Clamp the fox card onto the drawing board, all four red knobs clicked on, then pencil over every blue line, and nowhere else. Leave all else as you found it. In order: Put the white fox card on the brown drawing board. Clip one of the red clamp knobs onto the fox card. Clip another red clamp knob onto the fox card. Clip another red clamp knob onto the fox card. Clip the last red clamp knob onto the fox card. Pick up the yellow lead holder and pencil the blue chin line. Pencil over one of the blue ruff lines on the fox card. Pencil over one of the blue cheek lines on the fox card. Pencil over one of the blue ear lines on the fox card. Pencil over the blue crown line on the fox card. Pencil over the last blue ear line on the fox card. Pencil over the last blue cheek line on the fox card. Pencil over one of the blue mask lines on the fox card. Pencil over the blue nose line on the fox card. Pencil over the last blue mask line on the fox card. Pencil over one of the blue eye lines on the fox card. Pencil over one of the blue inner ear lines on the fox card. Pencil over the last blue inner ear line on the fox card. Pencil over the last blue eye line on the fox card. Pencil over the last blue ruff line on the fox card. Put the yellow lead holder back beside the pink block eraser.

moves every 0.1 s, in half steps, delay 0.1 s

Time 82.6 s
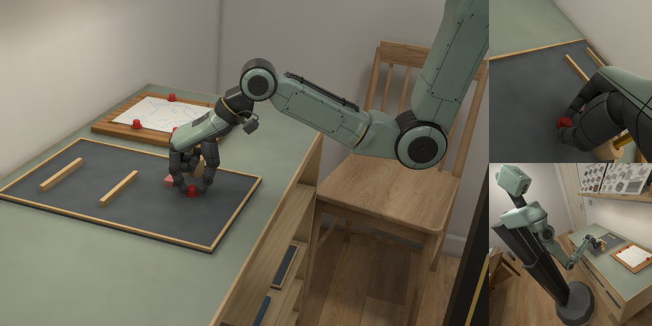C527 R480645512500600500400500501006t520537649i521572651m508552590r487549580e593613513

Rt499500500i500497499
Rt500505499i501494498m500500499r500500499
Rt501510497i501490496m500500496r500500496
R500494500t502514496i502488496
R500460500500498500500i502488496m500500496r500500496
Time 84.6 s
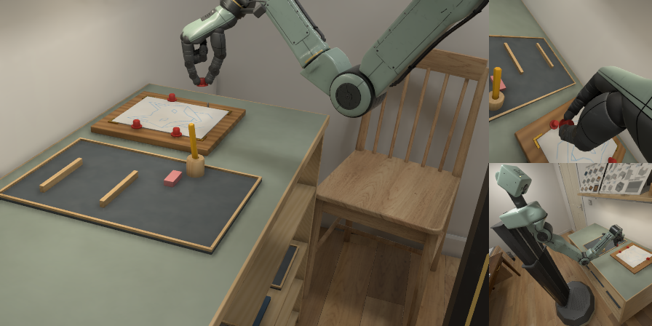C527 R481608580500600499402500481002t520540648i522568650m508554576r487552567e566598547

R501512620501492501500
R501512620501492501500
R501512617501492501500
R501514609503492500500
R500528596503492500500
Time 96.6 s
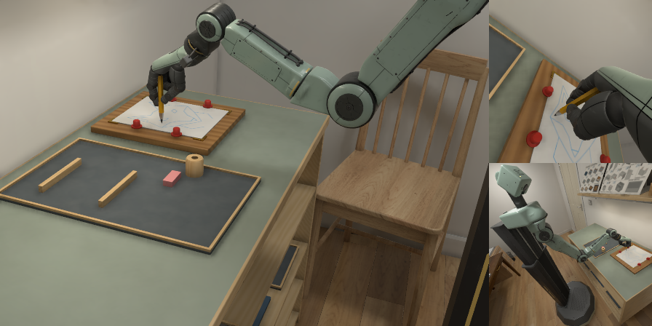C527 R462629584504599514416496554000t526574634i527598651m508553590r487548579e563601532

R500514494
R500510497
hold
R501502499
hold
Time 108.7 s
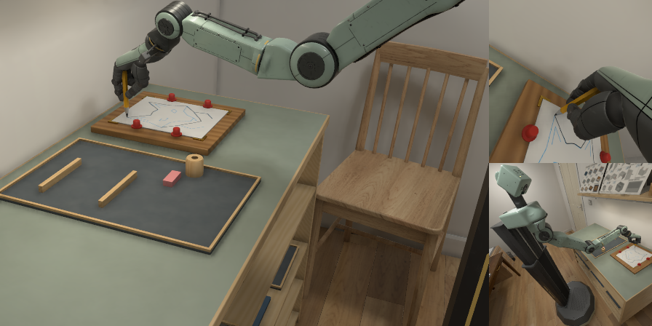C527 R438631596504599515416495554000t526575633i527599651m508553590r487548579e543584541

R506504500
R511504497
R524504493
R534504489
R537502486
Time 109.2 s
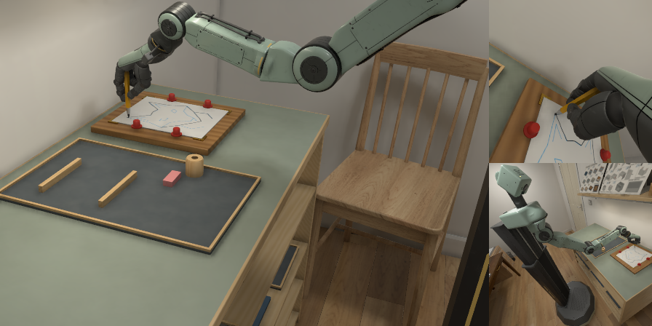C527 R442631595503599515416495553000t526575633i527599651m508553590r487548579e547588540

R537502486
R535504487
R534502489
R533502487
R531502489
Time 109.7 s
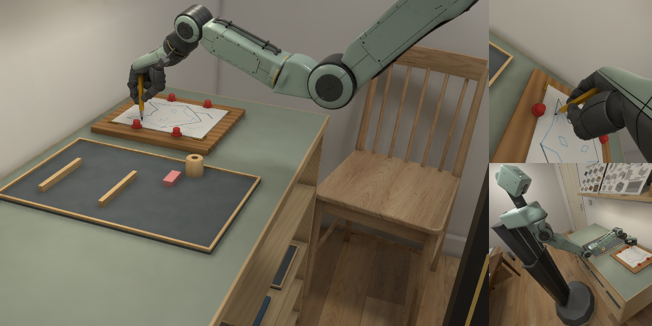C527 R451631591503599515416494553000t526575633i527599651m508553590r487548579e555595536

R531502483
R533502476
R535502470
R537502472
R528502480
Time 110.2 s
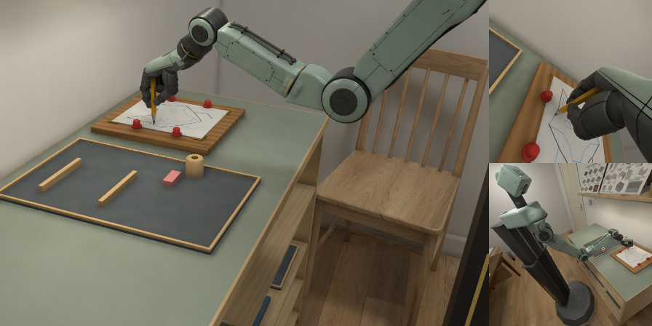C527 R459631585503599515416495553000t526575633i527599651m508553590r487548579e563601532

R517502489
R510502499
R508504511
R516504524
R521502535
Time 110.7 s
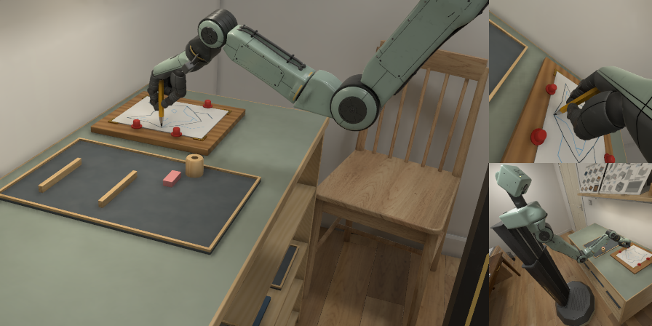C527 R463631585503599515416495553000t526575633i528599651m508553590r487548579e565602532

R518504535
R517504531
R521504524
R531504520
R534502520
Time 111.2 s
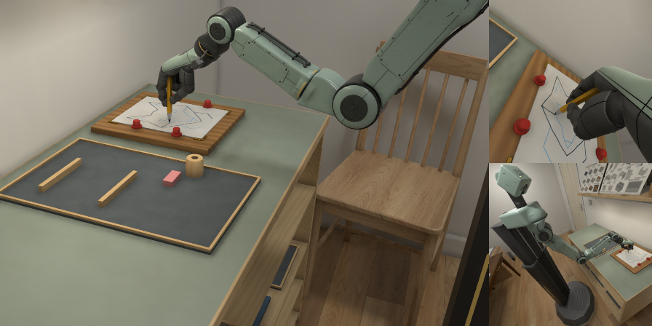C527 R469631592503599514415495553000t527575633i528599651m508553590r487548579e568603534

R532502521
R534504514
R535504504
R533502501
R527502504
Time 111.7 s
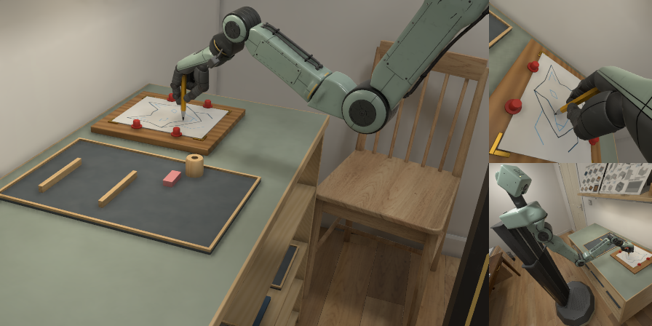C527 R477631595503599515416495553000t527575633i528599651m508553590r487548579e574605533

R520502517
R513502527
R510502527
R508502520
R506502511
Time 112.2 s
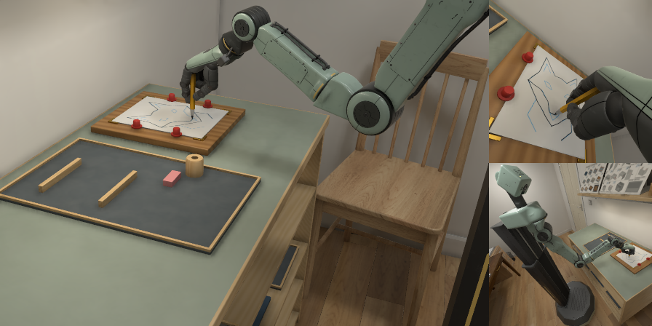C527 R482631600503599514416495553000t527575633i528599651m508553590r487548579e575605535

hold
hold
hold
R499504499
R496504493
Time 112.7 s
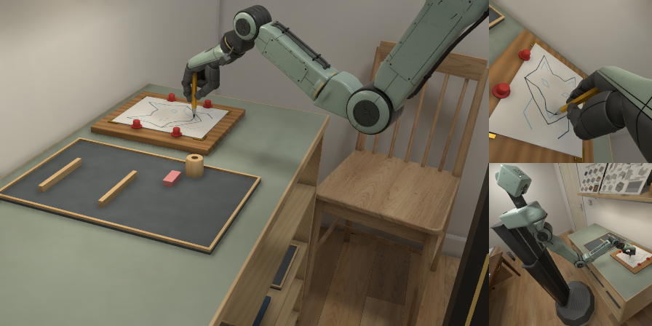C527 R482631601503599515416495553000t527575633i528599651m508553590r487548579e575605535

R494504483
R492504475
R492502477
R494502486
R506504497
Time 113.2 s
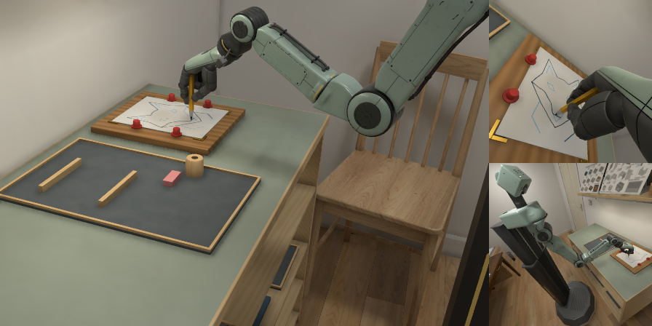C527 R480631596504599515416495554000t526575633i527599651m508553590r487548579e575606533

R517504506
R524502507
R521504507
R507504507
R496502510
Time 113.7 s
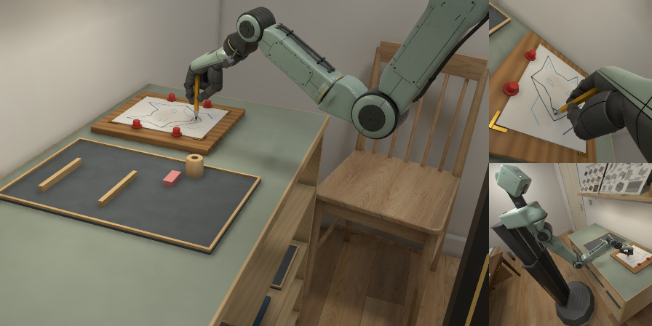C527 R484631598503599515416495553000t526575633i528599651m508553590r487548579e577607533

R490502518
R486504525
R483504525
R479504524
R476504521
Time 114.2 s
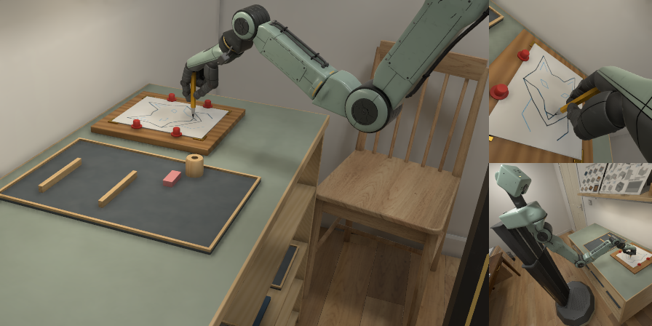C527 R480631603504599514416495553000t526575633i528599651m508553590r487548579e573604537

R477504523
R480504528
R484504532
R486504534
R486504534
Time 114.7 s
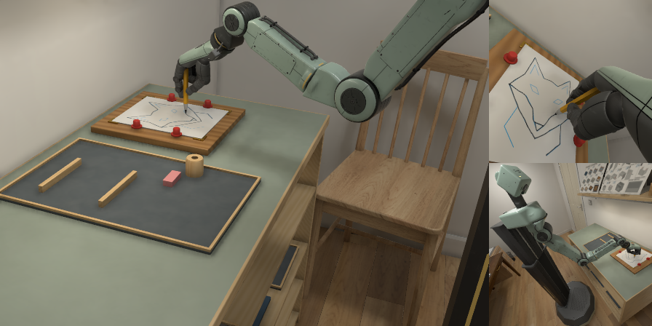C527 R475631610504599514415496553000t527575633i528599651m508553590r487548579e568600542

R494504531t504519483
R504504530
R506504534
R506504540
R506504537
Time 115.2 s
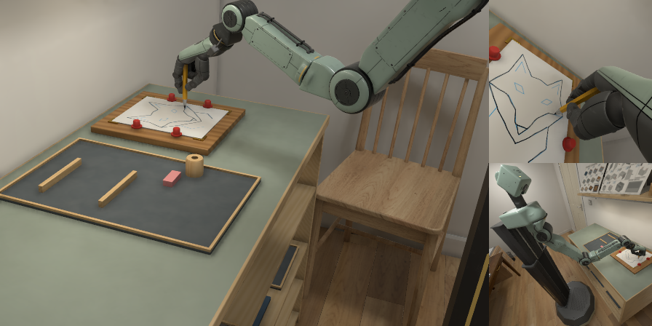C527 R475631619503599514416495553000t527575633i528599651m508553590r487548579e566598547

R504502527
R503494514
R500488503
R483486489
R468488476
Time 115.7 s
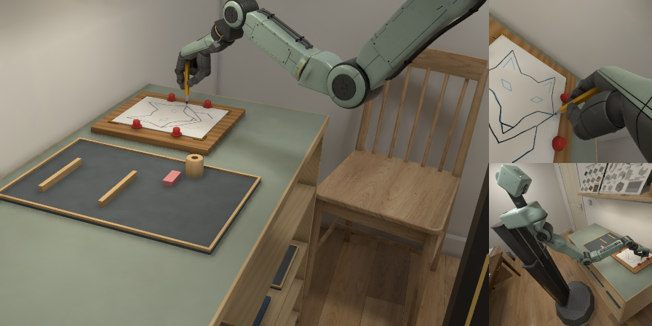C527 R474630621504599514416495553000t527575633i528599651m508553590r487548579e565596548

R462498470
R463506472
R479508484
R496506496
R503508500
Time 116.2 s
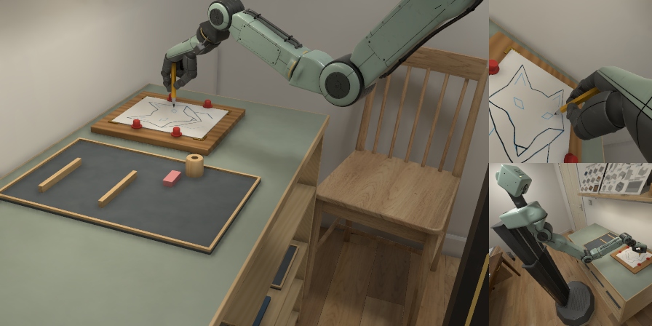C527 R467631616504599514416496553000t527575633i528599651m508553590r487548579e561595547

R500508500
hold
R500504500
hold
hold
R506504494
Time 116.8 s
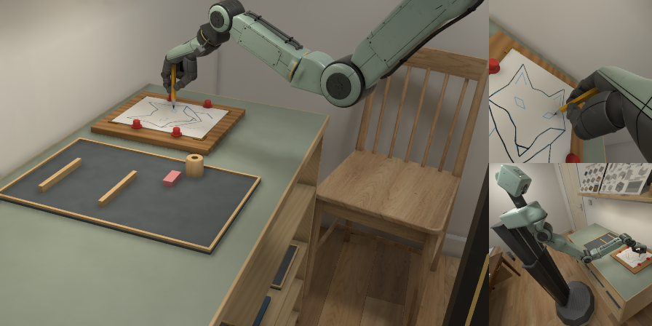C527 R467631616503599515416495553000t527575633i528599651m508553590r487548579e561595546

R510504487
R513504482
R514504480
R506504480
R496504479
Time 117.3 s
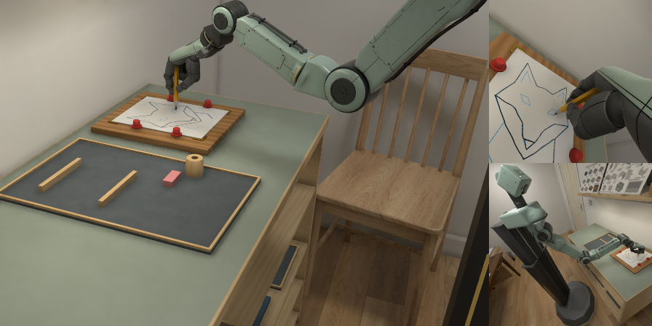C527 R470631612503599515416495554000t527575632i527599651m508553590r487548579e564598543

R493502479
R497502483
R497504497
R491504511
R487504518
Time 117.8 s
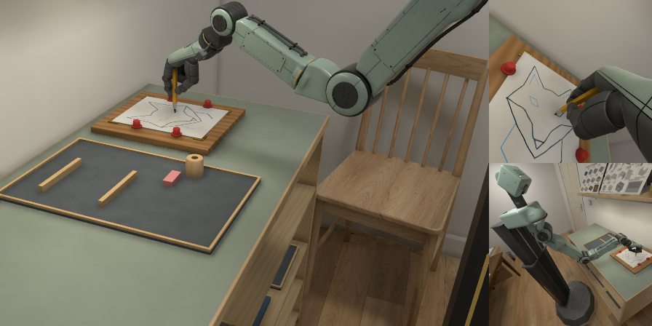C527 R468631609503599515416495553000t527575633i528599651m508553590r487548579e563598543

R486504520
R494504520
R504504518
R508504520
R506502520
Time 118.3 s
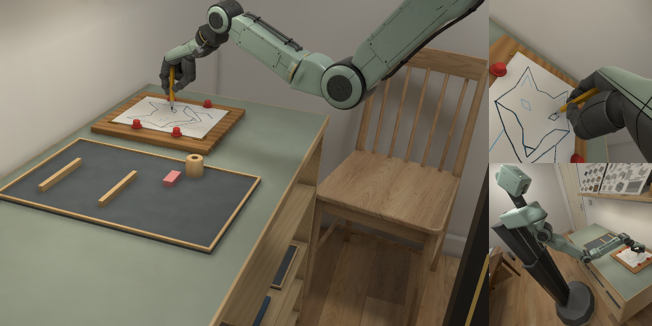C527 R467631613503599514416495553000t527575632i528599651m508553590r487548579e562596546

R503494514
R500488508
R489486508
R480490514
R476498518
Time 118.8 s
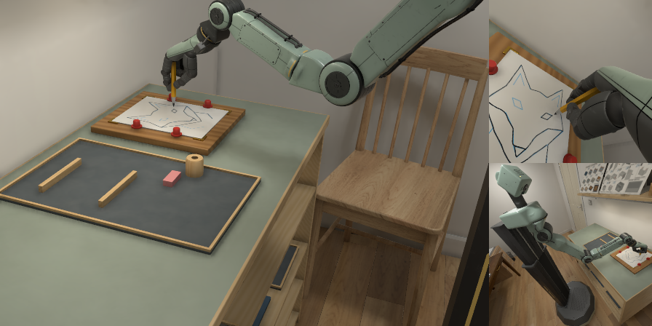C527 R466629617504599514416496553000t527575632i528599651m508553590r487548579e559593548

R477504520
R486508511
R496508504
R501508499
R501508499
